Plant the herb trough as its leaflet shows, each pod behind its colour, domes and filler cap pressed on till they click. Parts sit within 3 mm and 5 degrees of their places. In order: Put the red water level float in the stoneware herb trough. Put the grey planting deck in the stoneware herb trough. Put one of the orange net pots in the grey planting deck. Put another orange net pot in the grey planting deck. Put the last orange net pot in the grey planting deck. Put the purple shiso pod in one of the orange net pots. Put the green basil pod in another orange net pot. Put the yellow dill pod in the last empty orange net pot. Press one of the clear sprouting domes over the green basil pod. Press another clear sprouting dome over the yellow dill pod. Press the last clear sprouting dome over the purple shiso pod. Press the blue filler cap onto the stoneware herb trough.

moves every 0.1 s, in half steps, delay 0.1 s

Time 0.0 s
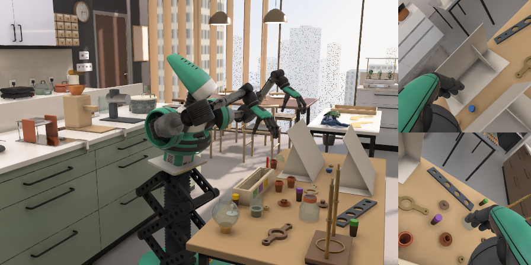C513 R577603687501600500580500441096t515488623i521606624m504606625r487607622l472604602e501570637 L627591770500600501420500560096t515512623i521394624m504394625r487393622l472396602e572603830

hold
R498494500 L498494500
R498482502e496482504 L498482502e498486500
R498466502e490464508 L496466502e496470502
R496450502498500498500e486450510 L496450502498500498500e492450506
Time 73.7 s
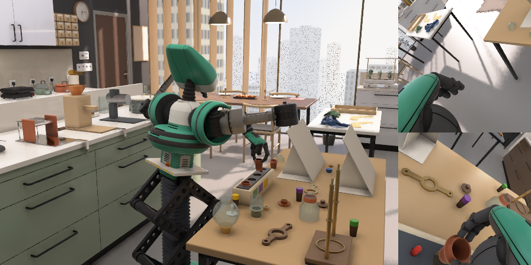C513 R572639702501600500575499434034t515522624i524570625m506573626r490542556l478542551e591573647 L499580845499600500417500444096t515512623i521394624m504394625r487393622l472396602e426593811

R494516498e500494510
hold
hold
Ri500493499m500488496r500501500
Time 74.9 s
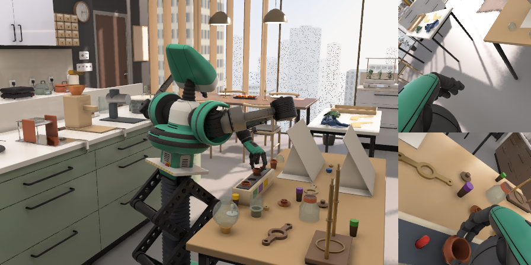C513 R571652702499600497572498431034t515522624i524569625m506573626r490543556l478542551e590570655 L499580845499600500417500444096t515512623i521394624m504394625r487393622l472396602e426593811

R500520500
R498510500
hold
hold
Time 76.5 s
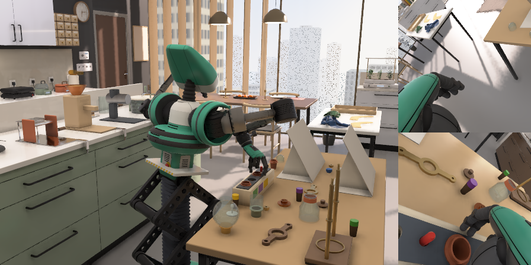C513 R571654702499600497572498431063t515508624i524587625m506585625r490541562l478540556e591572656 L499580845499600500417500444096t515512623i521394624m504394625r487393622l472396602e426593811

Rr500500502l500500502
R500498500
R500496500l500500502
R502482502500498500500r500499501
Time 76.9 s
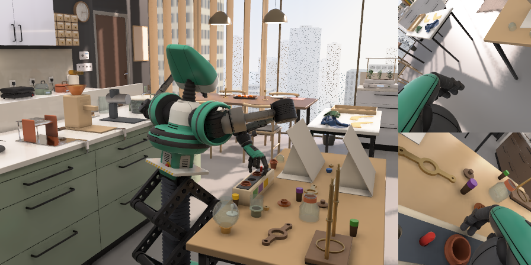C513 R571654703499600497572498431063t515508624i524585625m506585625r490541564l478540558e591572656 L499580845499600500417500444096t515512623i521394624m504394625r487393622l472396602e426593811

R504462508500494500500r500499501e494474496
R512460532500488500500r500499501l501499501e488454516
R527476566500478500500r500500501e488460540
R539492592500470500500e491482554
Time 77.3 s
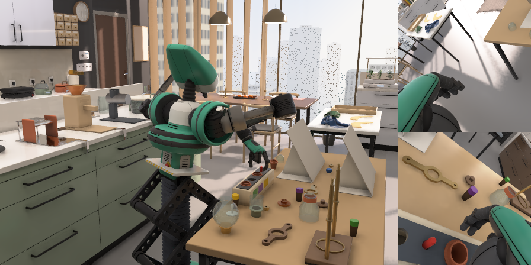C513 R574648709500600497578498438063t515508624i524585625m506585625r490540565l479539560e589565659 L499580844500600500417500444096t515512623i521394624m504394625r487393622l472396602e426593811

R545500602500466502500e493500556
R547502604502464502500e492502550
R547500604504464500500
R545500602504464500500
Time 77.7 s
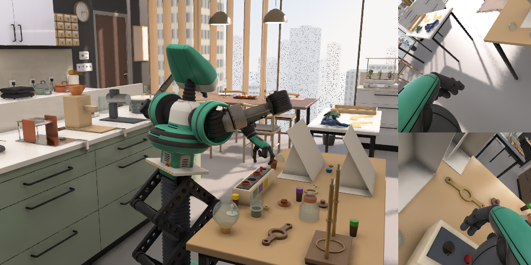C513 R583648730499600497591499459063t515508624i524585625m506585625r490540566l479539560e587565670 L499580845499600500417500444096t515512623i521394624m504394625r487393622l472396602e426593811

R543500604502464500500e492520546
R545502604502464500500
R545502602504466500500
R547500602504466500500
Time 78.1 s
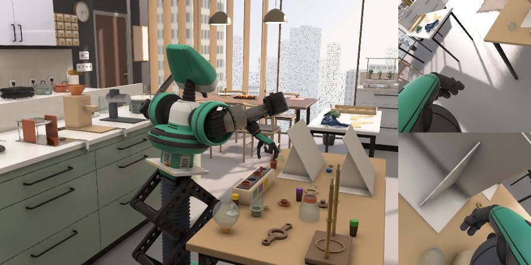C513 R592648752499600497598500482063t515508624i524585625m506585625r490540566l479539560e585568680 L499580845499600500417500444096t515512623i521394624m504394625r487393622l472396602e426593811

R545500602504464500500
R545502604504464500500
R545502604504464498500
R543510600504466500500
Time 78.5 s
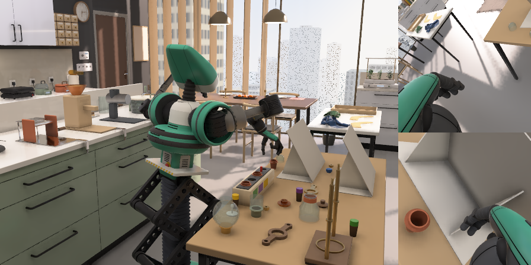C513 R601648773500600498600501508063t515508624i524585625m506585625r490540566l479539560e581573690 L499580845499600500417500444096t515512623i521394624m504394625r487393622l472396602e426593811

R541522592504468500500
R533534568504472498500
R518546538504480498500
R506540516
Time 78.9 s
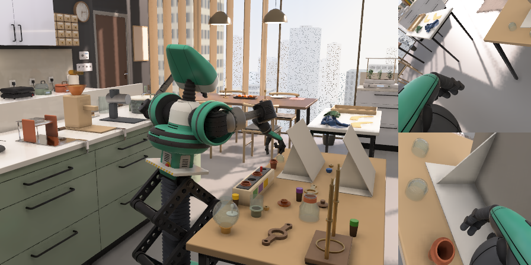C513 R608654788500600499596501527063t515508624i524585625m506585625r490540566l479539560e577581698 L499580845499600500417500444096t515512623i521394624m504394625r487393622l472396602e426593811

R502522504502496500500
R500506500
hold
hold
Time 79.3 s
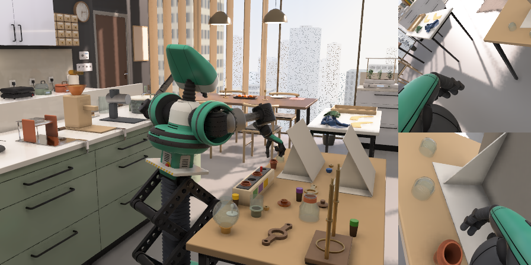C513 R608657788500600500596500528063t515508624i524585625m506585625r490540566l479539560e576583699 L499580845499600500417500444096t515512623i521394624m504394625r487393622l472396602e426593811

hold
R498514498
R494528498
R494534498
R498530500
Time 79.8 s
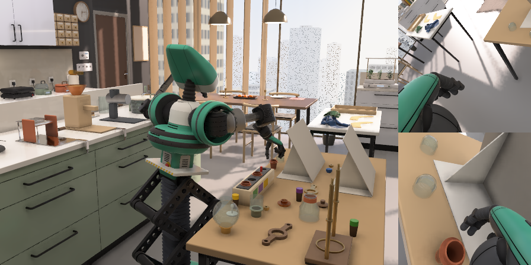C513 R607660788500600500596500528063t515508624i524585625m506585625r490540566l479539560e576585699 L499580845499600500417500444096t515512623i521394624m504394625r487393622l472396602e426593811

R500518500
hold
hold
Rt500503500i500497500m500497500
R500500498t500505500i500494500m500495500
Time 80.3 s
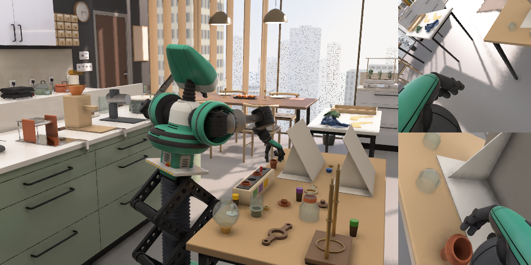C513 R607664788500600500596500528062t515508624i524585625m506585625r490540566l479539560e576587700 L499580845499600500417500444096t515512623i521394624m504394625r487393622l472396602e426593811

Rm500495500
Rt500505500i500495500m500495500
Rt500504500i500495500m500495500
Rt500504500i500495500m500495500
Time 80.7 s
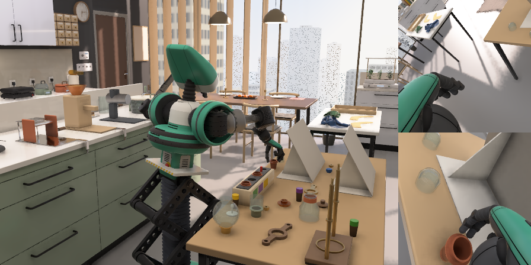C513 R607664788500600500596500528049t515514624i524578625m506579625r490540566l479539560e576587700 L499580845499600500417500444096t515512623i521394624m504394625r487393622l472396602e426593811

Rt500504500i500495500m500495500
Rt500504500i500495500m500495500
Rt500499500i500501500m500495500
Rt501504500i500499500m500498500
Rt501508499i499498500m500498499r500500498l500500498
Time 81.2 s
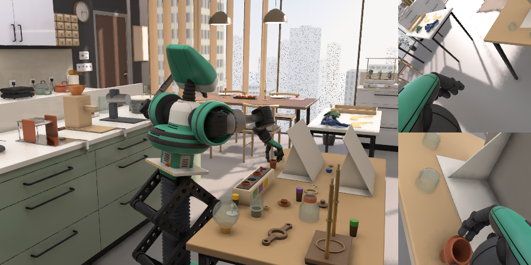C513 R607664788500600500596500528044t515515625i524575625m506573626r490540566l479539560e576586700 L499580845499600500417500444096t515512623i521394624m504394625r487393622l472396602e426593811

Rt501509499r500500497
Rt500509499i500496500m500496499l500500497
Ri500495499m500496499r500500498l500501498
Ri500495499m500495499r500501498
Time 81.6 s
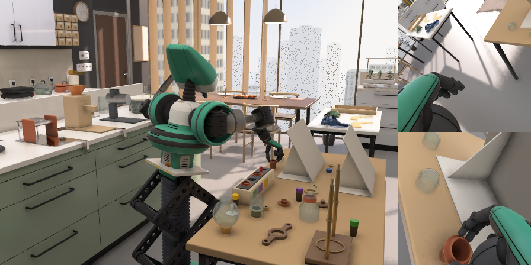C513 R607663788500600500596500528037t515520624i524572625m506572625r490541562l479540556e576586700 L499580845500600500417500444096t515512623i521394624m504394625r487393622l472396602e426593811

R500498500t500506499l500501499
R498474500500504500500t501507499
R496444498500510500500t501509499m500494499r500500499l500500499
R488418490500520498500t501510499i500498500r499500498l500500498
R476410478500530500500t501511498i500497500m500492498
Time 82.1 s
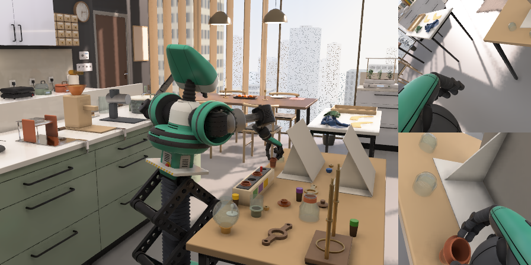C513 R607656787500600500597500524036t515521624i524570625m506572626r490541561l478540556e576581699 L499580845499600500417500444096t515512623i521394624m504394625r487393622l472396602e426593811

R458416464500536500500t501512497i500495499m499491497r500501498l500501498
R442430453500538500500t501513497i499494499m499489497r500501498
R429450443498538500500t500514497i499493499l501501498
R423466437498538500500t500515497m500488496r500501498
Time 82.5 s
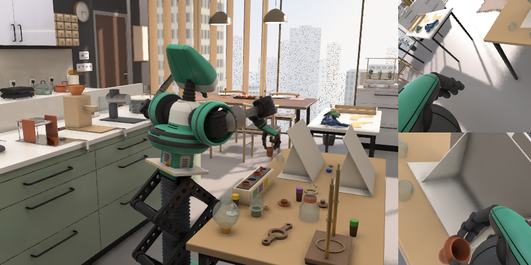C513 R597640779501600501600499499034t516522624i524570625m506572626r490542559l478541553e577571695 L499580845499600500417500444096t515512623i521394624m504394625r487393622l472396602e426593811

R421480433498538500500t501517497i499493499
R421488431498538502500e500476490
R423492429498538502500
R427494425498538500500t501517496r500501499l500501499
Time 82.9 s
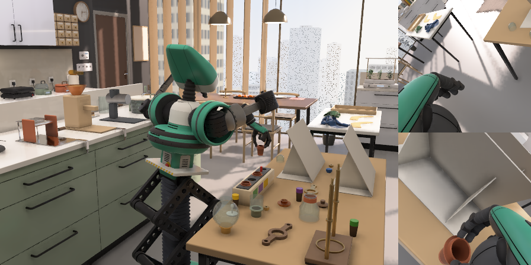C513 R581637766500600501596500472034t515522624i523569625m506572626r490543557l479541552e578565692 L499580845500600500417500444096t515512623i521394624m504394625r487393622l472396602e426593811

R431496419498538500500
R439496415498538502500e506482480 Le500502500
R447496409498538502500e504474476
R455496404498538502500e502464470
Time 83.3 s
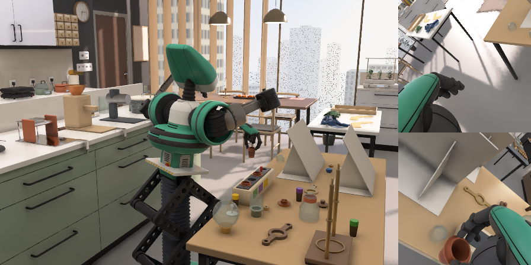C513 R567636746501600501584500445034t515522624i523569625m506572626r490543556l478542551e579562687 L499580845500600500417500444096t515512623i521394624m504394625r487393622l472396602e426594811

R465496400498538502500e494442462
R473496396498540502500e494442454
R483494394498540502500e505464442
R491496394498538502500
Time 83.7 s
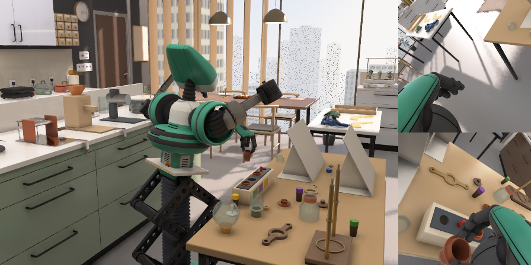C513 R561635728501600501568500427033t515522624i523569625m506572626r490543556l478542551e579552678 L499580845499600500417500444096t515512623i521394624m504394625r487393622l472396602e426594812

R499496394498538502500
R501496394498540500500
R503496394498540500500
R503500394498538500500
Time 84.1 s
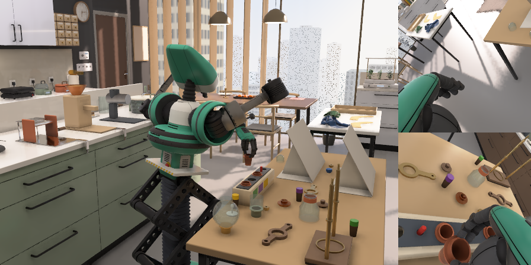C513 R561634707501600501546501411033t515522624i523569625m506572626r490543556l478542551e583551660 L499580845500600500417500444096t515512623i521394624m504394625r487393622l472396602e426593812

R501510398498536502500e505510404
R501520410498534502500e503518414
R501534440498526500500e509532446
R502542470498516500500e512536482
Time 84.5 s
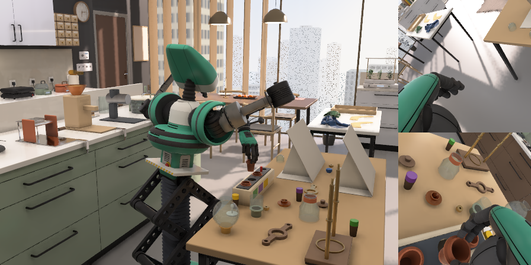C513 R562638686500600501521501402033t515522624i523569625m506572626r490543556l478542551e585556642 L499580844500600500417500444096t515512623i521394624m504394625r487393622l472396602e426594811

R500530492t500514497i499495499r499500499
R500510500t500511498i500496499m500490497
hold
hold
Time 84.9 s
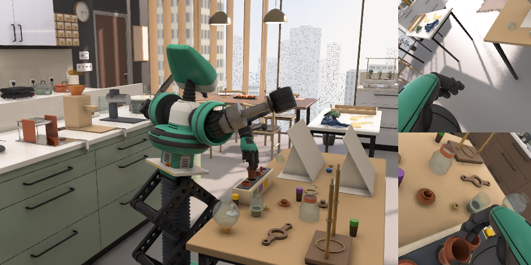C513 R562642685500600500518500402034t515522624i524569625m506572626r490543556l478542551e586558643 L499580845499600500417500444096t515512623i521394624m504394625r487393622l472396602e426593812

hold
hold
R502504498496502500500
R502508494494502500500
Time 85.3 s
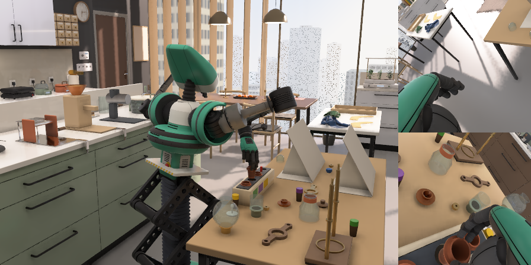C513 R562642685500600500518500402034t515521624i524569625m506572626r490543556l478542551e586558643 L499580845499600500417500444096t515512623i521394624m504394625r487393622l472396602e426593812

R500520496
R500530498498500500500
R500540500
R500546500
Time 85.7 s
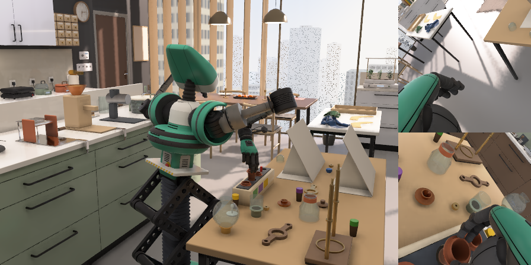C513 R562647684500600497518497402034t515521624i524569625m506572626r490543556l478542551e587561646 L499580845499600500417500444096t515512623i521394624m504394625r487393622l472396602e426593812

R500542500
R500530498t501514497i499496499m500489496
R500514498t501516497i499495499
Rt501512497i499497499m500490496
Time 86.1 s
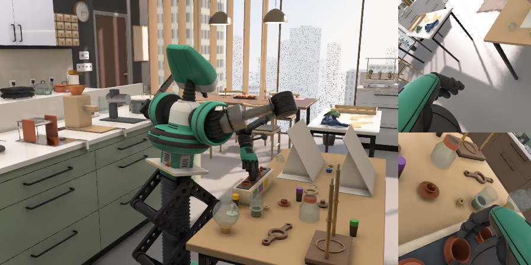C513 R562654684500600497518497402034t515522624i524569625m506572626r490543556l478542551e589564649 L499580845499600500417500444096t515512623i521394624m504394625r487393622l472396602e426593812

R500502500t501513497i499496499m500489496
Rt501515497i499495499m500488496
Rt501512498i499496499m500491497
Rt500504500i500499500m500497499
R500500500t500499500i500501500m500501500
Rt500498500i500501500m500502500
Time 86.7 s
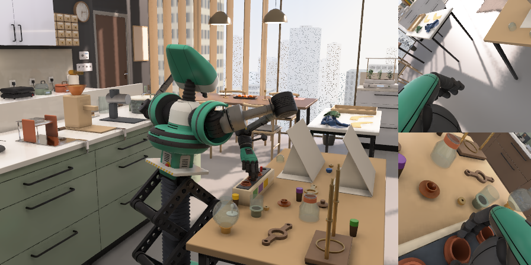C513 R562654684500600497518497402034t515521624i523570625m506572626r490543556l478542551e589564649 L499580845499600500417500444096t515512623i521394624m504394625r487393622l472396602e426593812

Rt500498500i500502500m500502500
Rt500497500i500502500m500503500
Rt500494500i500507500m500506500r500499501l500499501
Rt500487500i500512500m500510499r500500503l500500503
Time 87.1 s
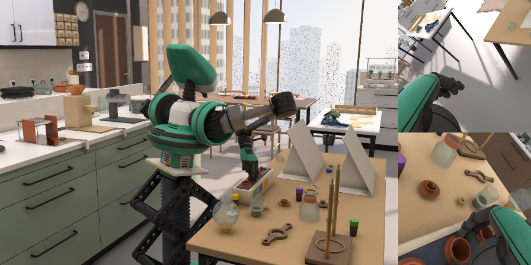C513 R562654684500600497518497402041t515518624i524573625m506576626r490543556l478542551e589564649 L499580845499600500417500444096t515512623i521394624m504394625r487393622l472396602e426593812

Rt500485500i500512500m500510499r500499505l500499504
Rt500491500r501497505l501498506
Rt500496500r500498506l501498503
Rt500502500r500500503l500499502
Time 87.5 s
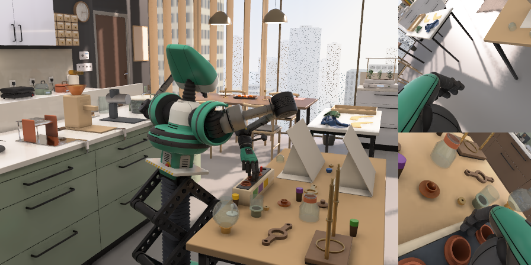C513 R562655684500600497518497402065t515505624i524585625m506586625r490540562l479540557e589564649 L499580845499600500417500444096t515512623i521394624m504394625r487393622l472396602e426593812

Rr500501503l500500502
R500498500t500503500r500500502
R500492500
R504470498500502500500
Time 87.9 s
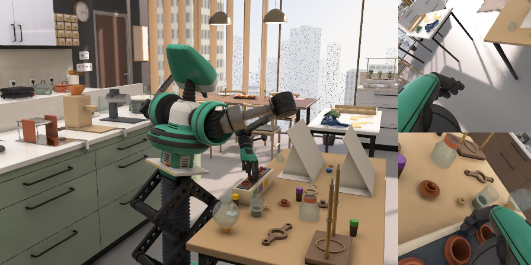C513 R562653684500600497518497402062t515508624i524585625m506586625r490541565l478540559e589564649 L499580845499600500417500444096t515512623i521394624m504394625r487393622l472396602e426593812

R512454496500506500500l501499501
R542460484502516500500
R576478471502526500500e483498424
R598492465500532500500
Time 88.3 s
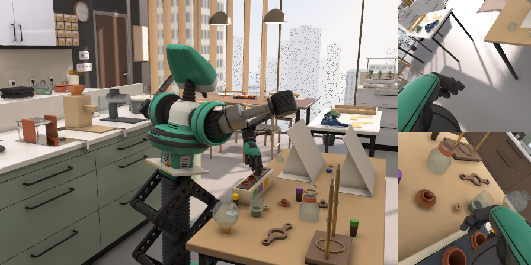C513 R571646681500600498507498400062t515508624i524585625m506586625r490540566l479539560e586562637 L499580845500600500417500444096t515512623i521394624m504394625r487393622l472396602e426594812

R602498465500532498500
R602502463500534498500
R602502463500534498500e492530458
R604502463500534498500e496532470
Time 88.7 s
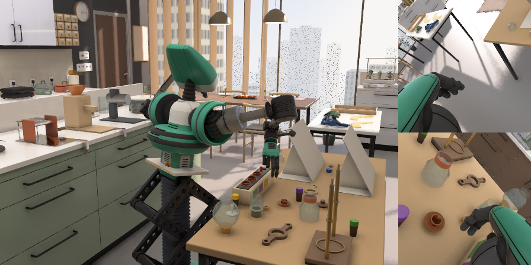C513 R592646674499600499483499401062t515508624i524585625m506586625r490540566l479539560e583566625 L499580845500600500417500444096t515512623i521394624m504394625r487393622l472396602e426594812

R604504463500532498500
R596514465500530498500
R582528469500528498500
R554540481500520498500e510526508
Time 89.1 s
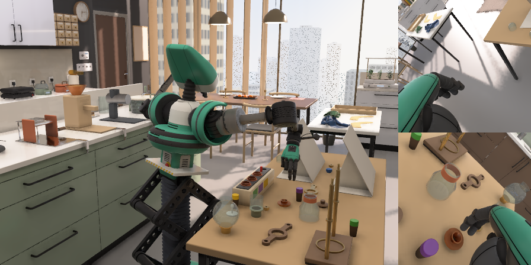C513 R611649667499600500462499407062t515508624i524585625m506586625r490540566l479539560e584571624 L499580845500600500417500444096t515512623i521394624m504394625r487393622l472396602e426594812

R526544492500512498500e510526508
R508530498500506498500e502518506
hold
R500500500
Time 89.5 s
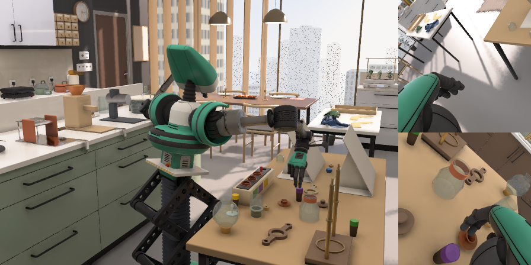C513 R615655666500600500456500410062t515508624i524585625m506586625r490540566l479539560e585574625 L499580845499600500417500444096t515512623i521394624m504394625r487393622l472396602e426593812

hold
hold
hold
R502514502t500506500i500495500m500495500
R504528504
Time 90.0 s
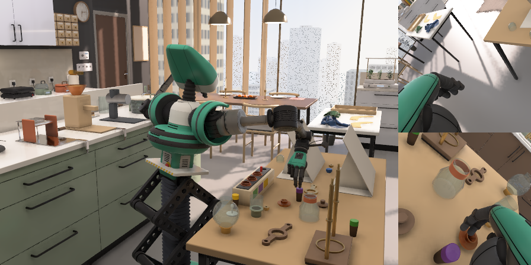C513 R615655666500600500457500410062t515509624i524585625m506586625r490540566l479539560e585575626 L499580845499600500417500444096t515512623i521394624m504394625r487393622l472396602e426593812

R502532502i500495500m500495500
R500528500t500504500i500496500m500495500
R500516500t500503500i500498500m500498500
Rt500501500i500498500m500498500
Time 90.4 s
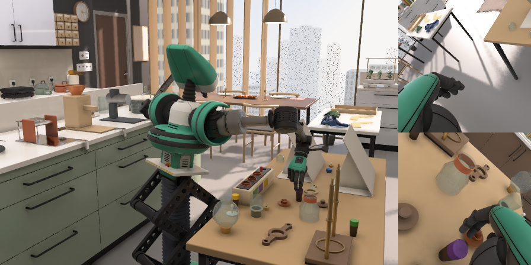C513 R615661667500600500457500410049t515515624i524579625m506579625r490540566l479539560e587576628 L499580845499600500417500444096t515512623i521394624m504394625r487393622l472396602e426593812

R500500500t500503500i500498500m500498500
Rt500510499i500494499m500495499r500500498l500500498
Rt500502500i500498500m500499500r500500501l500500499
Rt500498500i500501500r500500501l500500501
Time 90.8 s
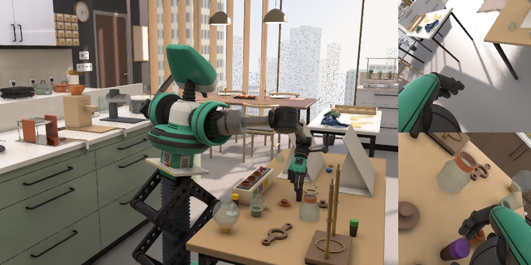C513 R615662667500600500457500410038t515522624i524574625m506575625r490540565l479539558e587576628 L499580845499600500417500444096t515512623i521394624m504394625r487393622l472396602e426593812

Rt500501501i500496501m500496501l500500501
Ri500495500m500496500
Rm500495500
Rt500505500i500494500m500495500
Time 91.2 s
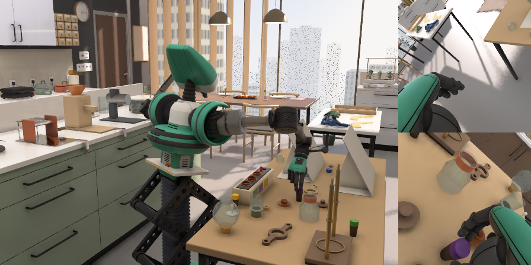C513 R615662667500600500457500410034t515522625i524571625m506572625r490540566l478539560e587576628 L499580845499600500417500444096t515512623i521394624m504394625r487393622l472396602e426593812

Rt500505500i500495500m500495500
Rt500505500i500495500m500495500
Rt500505500i500494500m500495500
Rt500501500i500497500m500495500
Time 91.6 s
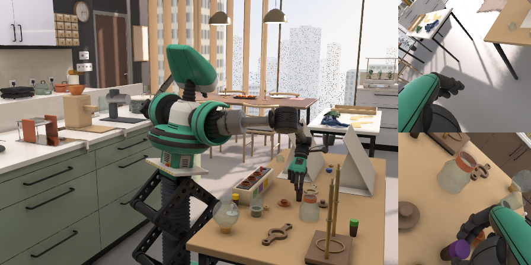C513 R615662667500600500457500410025t515526625i524566626m506567625r490540566l478539560e587576628 L499580845499600500417500444096t515512623i521394624m504394625r487393622l472396602e426593812

Rt500505498i500498499m500499499
Rt501512496i499496498m500497498r500500497l501500498
Rt501519494i499493497m500495497
Rt501518495i499492498m500492497r500500497l501500497
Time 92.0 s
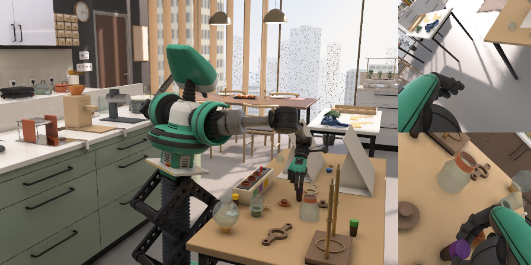C513 R615662667500600500457500410023t515528624i524565625m506567625r490540564l479539558e587576628 L499580845499600500417500444096t515512623i521394624m504394625r487393622l472396602e426593812

Rt501516496i499491498r500500497l501500497
Rr500500497
Rr500500497l500500498
Rr500500497l500500498
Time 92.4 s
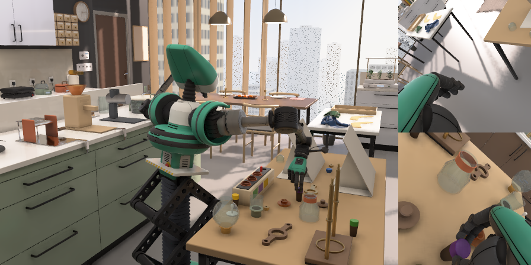C513 R615662667500600500457500410022t515528624i524565625m507567625r490540561l479539555e587576628 L499580845499600500417500444096t515512623i521394624m504394625r487393622l472396602e426593812

hold
R500484500r500501497l500501498
R498458500
R492430502
R482412508t502516495m499492497r500501498l500501499
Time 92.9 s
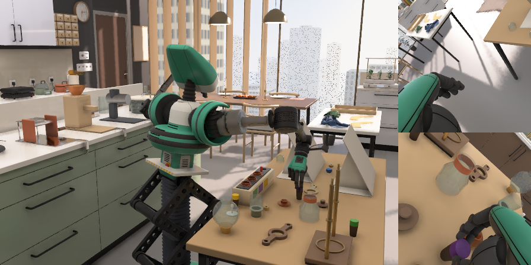C513 R615656667500600500457500410022t515528624i524565625m507567625r490541558l479540553e585574625 L499580845499600500417500444096t515512623i521394624m504394625r487393622l472396602e426593812

R464412514
R442422521
R424438527i498491497r499501499l500501499
R412454531
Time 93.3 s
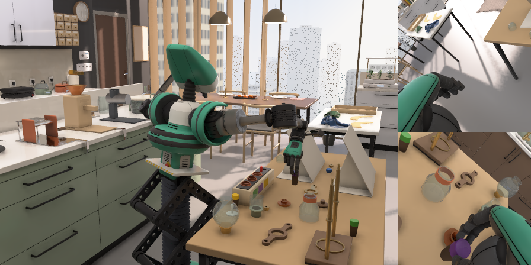C513 R606639670501600500457500410022t515529624i524565626m506566625r490542556l478541552e582571621 L499580845499600500417500444096t515512623i521394624m504394625r487393622l472396602e426593812

R404468533
R400480535
R398488537e506482520
R398492537500500502500e508478526
